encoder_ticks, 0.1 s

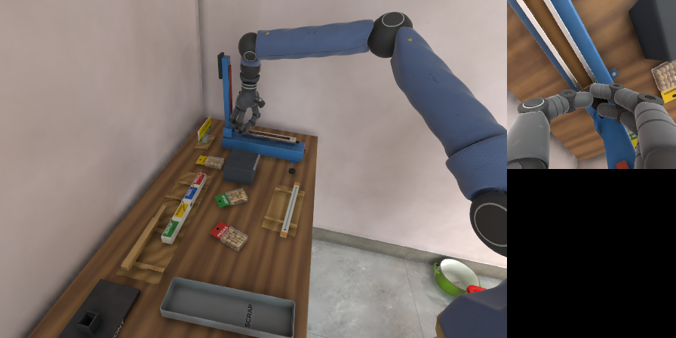R joints -6 115 -19 73 -72 30 43, 490 -1000 97, 1 -1 -100, 84 55 1, 0, tips 0 -9 159, 15 7 160, -15 20 157. Torso joints 513. Base. Camera 683 -1 679, -19 -76 -62, -98 18 7
1985,3352,1832,2884,1230,2390,2533,0,0,-9,159,15,7,160,-15,20,157,513,0,0,2048

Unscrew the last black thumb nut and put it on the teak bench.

1967,3366,1817,2888,1257,2410,2484,0,0,-6,155,15,2,157,-15,18,157,512,0,0,2048
